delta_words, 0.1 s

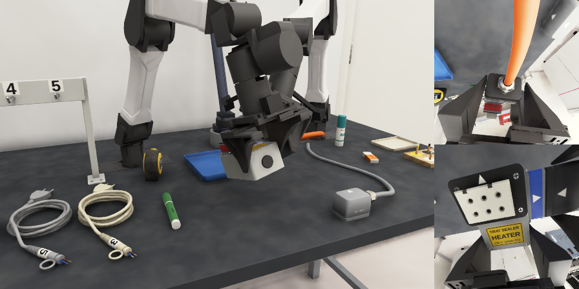R 77 229 573, 29 94 -17, 84 -17 51, 70. L 135 235 656, -30 82 -50, 44 -35 -83, 75. Camera 347, 0 33 95, 100 1 0

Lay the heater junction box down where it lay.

R close 11 L left 3 near 3 tipaway 0 close 1
